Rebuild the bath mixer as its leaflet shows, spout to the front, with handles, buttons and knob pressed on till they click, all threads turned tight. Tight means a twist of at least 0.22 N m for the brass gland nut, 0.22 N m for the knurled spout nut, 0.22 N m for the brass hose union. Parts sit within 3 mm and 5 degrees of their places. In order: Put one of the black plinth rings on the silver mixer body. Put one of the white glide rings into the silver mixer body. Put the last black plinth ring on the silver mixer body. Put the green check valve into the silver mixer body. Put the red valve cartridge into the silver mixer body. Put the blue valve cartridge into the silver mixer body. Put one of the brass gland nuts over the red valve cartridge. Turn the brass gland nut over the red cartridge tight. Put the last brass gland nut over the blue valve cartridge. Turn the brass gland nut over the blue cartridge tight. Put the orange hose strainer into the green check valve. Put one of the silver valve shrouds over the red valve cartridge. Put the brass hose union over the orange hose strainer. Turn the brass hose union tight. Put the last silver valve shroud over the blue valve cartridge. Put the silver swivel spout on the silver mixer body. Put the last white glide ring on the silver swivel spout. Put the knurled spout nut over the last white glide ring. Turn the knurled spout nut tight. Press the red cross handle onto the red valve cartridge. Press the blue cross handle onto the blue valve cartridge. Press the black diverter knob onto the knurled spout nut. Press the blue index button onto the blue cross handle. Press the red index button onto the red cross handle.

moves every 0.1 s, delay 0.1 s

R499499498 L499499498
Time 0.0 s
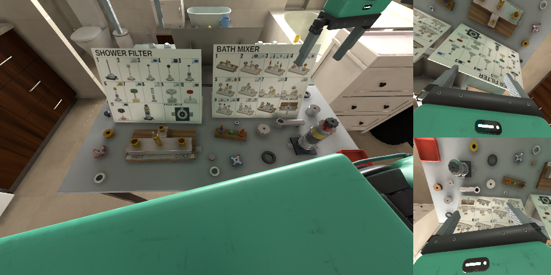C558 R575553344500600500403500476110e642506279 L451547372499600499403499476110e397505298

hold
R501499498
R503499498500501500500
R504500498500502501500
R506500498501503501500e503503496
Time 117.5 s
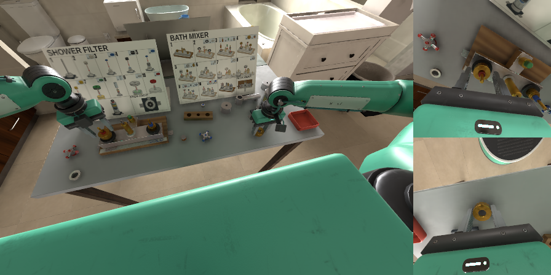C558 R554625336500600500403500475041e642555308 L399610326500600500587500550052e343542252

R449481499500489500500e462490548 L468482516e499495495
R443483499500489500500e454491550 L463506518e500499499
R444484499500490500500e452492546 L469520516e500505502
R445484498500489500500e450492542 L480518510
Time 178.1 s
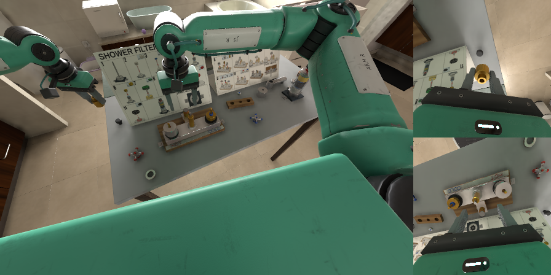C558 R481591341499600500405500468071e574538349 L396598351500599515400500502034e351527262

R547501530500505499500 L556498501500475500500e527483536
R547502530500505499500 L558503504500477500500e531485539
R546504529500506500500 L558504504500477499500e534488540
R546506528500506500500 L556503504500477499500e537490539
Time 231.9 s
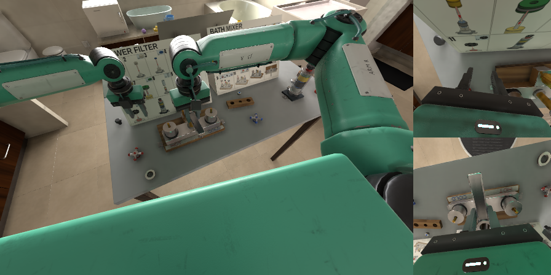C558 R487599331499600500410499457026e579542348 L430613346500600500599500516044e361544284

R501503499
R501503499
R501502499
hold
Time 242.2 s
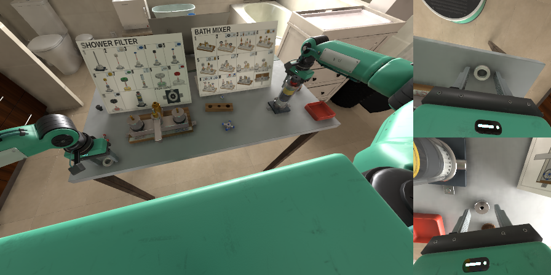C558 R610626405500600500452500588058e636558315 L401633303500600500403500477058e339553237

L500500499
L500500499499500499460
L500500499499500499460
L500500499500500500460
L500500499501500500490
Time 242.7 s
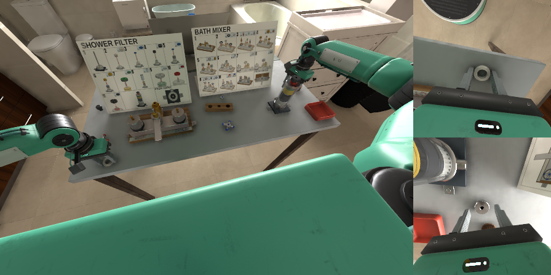C558 R610625405500600500452500588058e636558315 L401633303500600499403500477037e339553238

L500500499501500500490
L500500499500500500490
hold
hold
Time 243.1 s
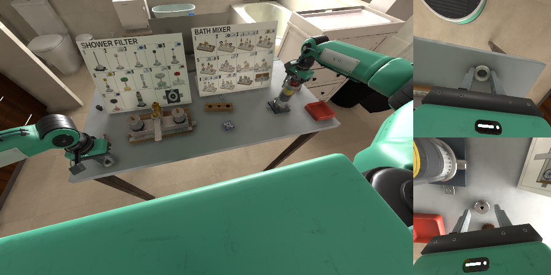C558 R610625405500600500452500588058e636558315 L401633303500600499403500477037e339553238

hold
hold
L500490500
L503478502501500500500
L511468509e502487512
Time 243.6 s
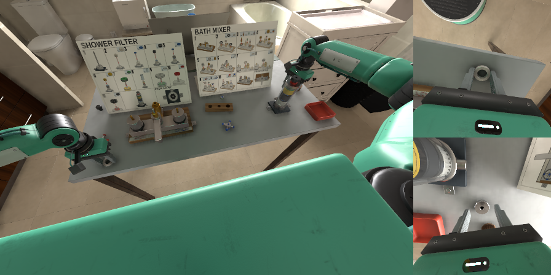C558 R610626405500600500452500588058e636558315 L401632303500600499403500477037e339553237

L520463516e505483526
Re496496503 L525461521e508482534
L527463523e512482539
L528464523e513480538
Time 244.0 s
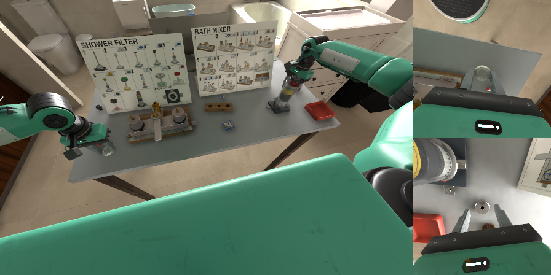C558 R610626405500600500452500588058e636557316 L408617309500600500403500477037e341547246

L528464523
L528465523
R500498499 L529466524
L531471526
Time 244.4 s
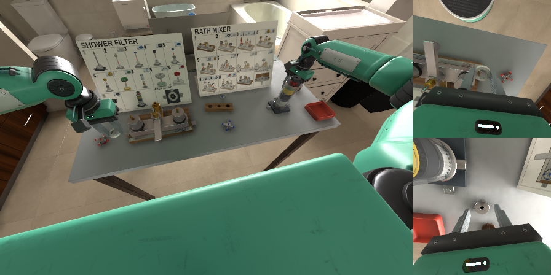C558 R610625405500600500452500588058e636557315 L422600321500600500403500477037e350537265

L533476528
L535483530e529486540
L536491531e531489539
L535500530e531495537
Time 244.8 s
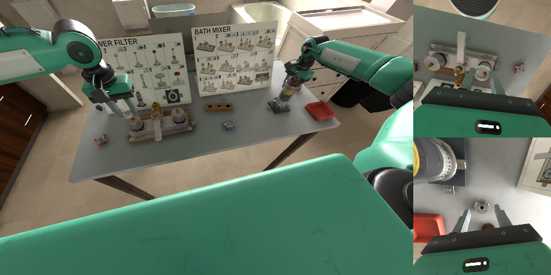C558 R610626405500600500452500588058e636557315 L436591334499600500403499476037e362531282

L531506526e528501532
L518511516501500499500
L505513505
L499510499
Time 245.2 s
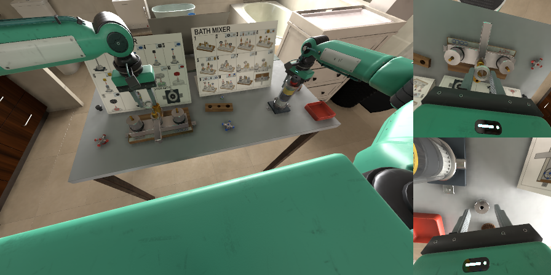C558 R610626404500600500452500588058e635557315 L447595343500600500403500477037e369532291

hold
hold
hold
hold
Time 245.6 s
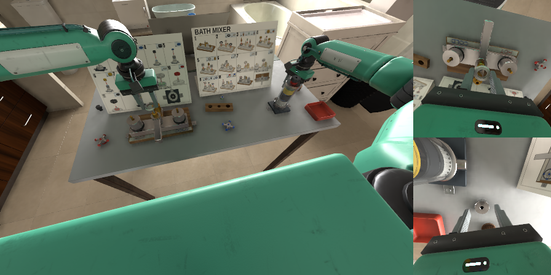C558 R610626404500600500452500588058e636557315 L447597343500600501403500477037e369533291

hold
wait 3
L499500499
L500502499499500500500
L500504500
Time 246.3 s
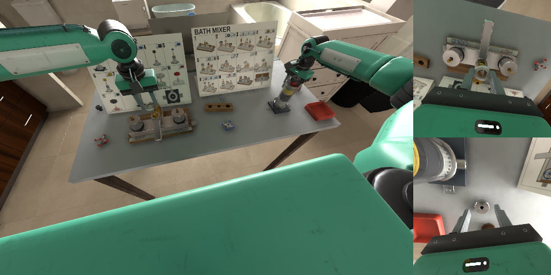C558 R610626404500600500452500588058e636557315 L447597343500600500403500477037e369533291

L501504500
L500504500
L500505499499500500500
L499505499
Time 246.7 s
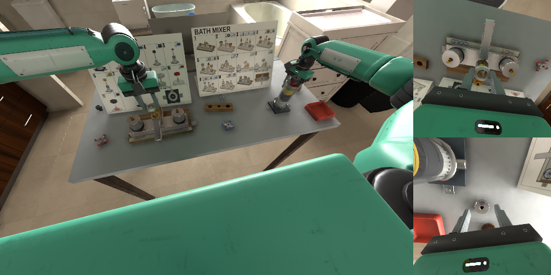C558 R610626404500600500452500588058e636557315 L447599343500600499403500477037e370534292

L499504499
L499504498
L499504498
L499505499
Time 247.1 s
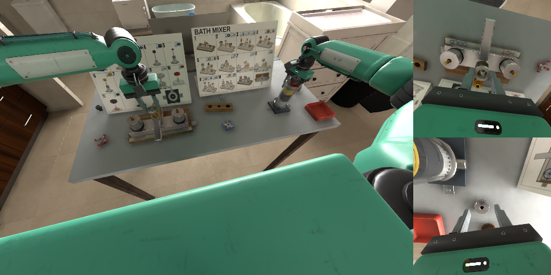C558 R610626404500600500452500588058e636557315 L447601343500600498403500477037e370535292

L500505499
L500505499
L499504499
L499504499
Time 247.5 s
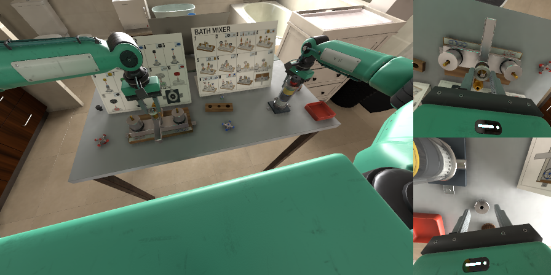C558 R610626404500600500452500588058e636557315 L447604343500600498403500477037e370536293

L499505498
L500505498
L499504499
L499505499
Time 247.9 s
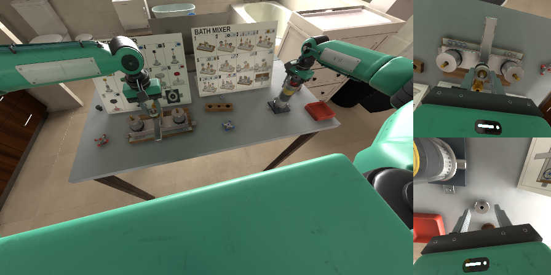C558 R610626404500600500452500588058e636557315 L447606343500600498403500477037e370538293

L499504499
L499504499
L499504499
L499505499
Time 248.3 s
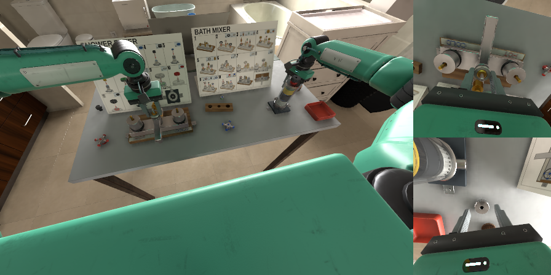C558 R610626404500600500452500588058e636557315 L447608343500600498403500477037e370539293

L499504499e501499501
L499504498
hold
L499499499500500500500
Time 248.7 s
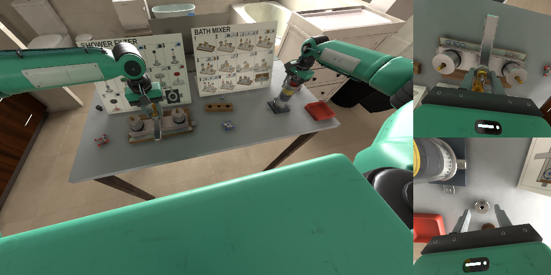C558 R610626405500600500452499588058e636557315 L447609344500600499403500477037e370538294

hold
hold
L499500499
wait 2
R499505499 L499500498
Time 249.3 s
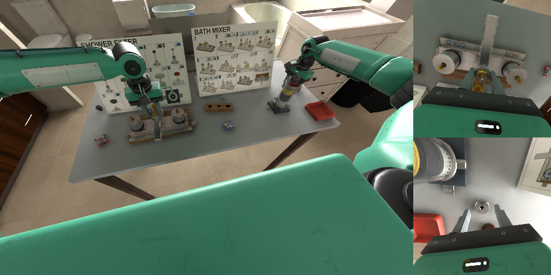C558 R610626405500600500452500588058e636557315 L447609344500600499403500477037e370538293

R499511499
R499513498
R500510498
R500505499
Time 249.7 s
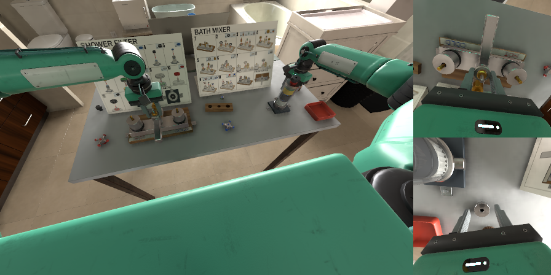C558 R610630404500600500452500588058e635558315 L447609343500600499403500477037e370538293

hold
hold
R499498498500500500460
R499498498500500500460
